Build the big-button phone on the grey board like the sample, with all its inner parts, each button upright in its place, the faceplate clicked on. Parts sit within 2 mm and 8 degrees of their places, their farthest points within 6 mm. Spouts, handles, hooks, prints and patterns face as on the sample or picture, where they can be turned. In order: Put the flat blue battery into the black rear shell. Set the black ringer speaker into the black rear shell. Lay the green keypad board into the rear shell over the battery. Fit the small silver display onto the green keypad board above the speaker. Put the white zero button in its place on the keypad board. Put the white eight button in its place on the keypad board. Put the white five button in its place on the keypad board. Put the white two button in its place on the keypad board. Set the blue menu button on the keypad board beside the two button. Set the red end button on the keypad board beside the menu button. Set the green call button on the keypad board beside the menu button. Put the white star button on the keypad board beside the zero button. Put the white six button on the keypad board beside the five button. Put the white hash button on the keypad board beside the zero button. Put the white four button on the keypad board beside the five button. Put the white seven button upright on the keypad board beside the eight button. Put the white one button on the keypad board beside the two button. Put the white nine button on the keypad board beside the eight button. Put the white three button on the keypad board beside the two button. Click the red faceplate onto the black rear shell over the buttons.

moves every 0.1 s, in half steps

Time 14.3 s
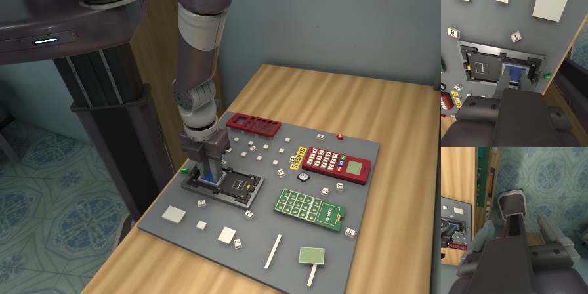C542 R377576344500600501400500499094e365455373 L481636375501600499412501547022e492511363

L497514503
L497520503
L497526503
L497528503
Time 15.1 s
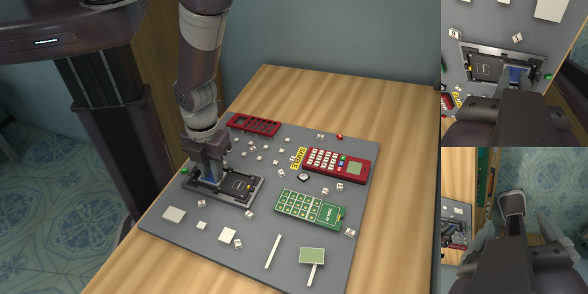C542 R377576344500600501400500499094e365455373 L481636375500600500412500547022e492511363

hold
L497488503
L500478503500500500509
L511478501500504500500
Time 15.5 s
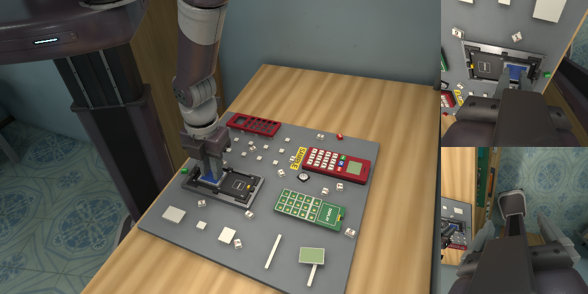C542 R377576344500600501400500499094e365455373 L481634375500600500412501547022e492509363

L527484501500508500500
L561492501500514500500
L595496499500522500500
L617498500500528500500
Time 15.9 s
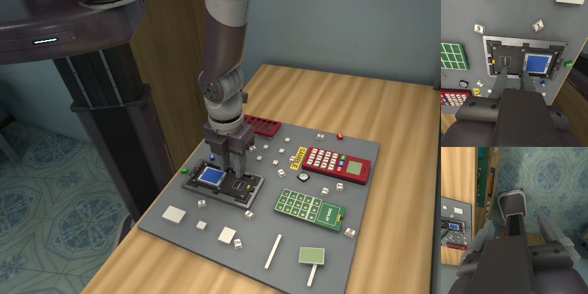C542 R377576345500600501400500499094e365455373 L497632374500600499418500558031e499506370

L625498498500532500500
L625498498502532499500
L622498497502530499500
L604496497500526500500
